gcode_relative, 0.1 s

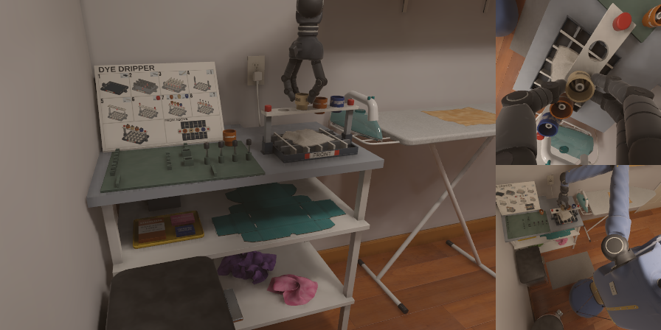R 58 -966 187, 0 -2 -100, 42 -91 2, 36, tips 0 -30 176, 15 30 178, -15 29 178. Base. Camera 619 -34 402, -34 -86 -39, -93 37 0

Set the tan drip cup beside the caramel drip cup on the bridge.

G91 G1 X0.1 Y0.2 Z-2.1 A0.0 B0.0 C0.0 S21.8
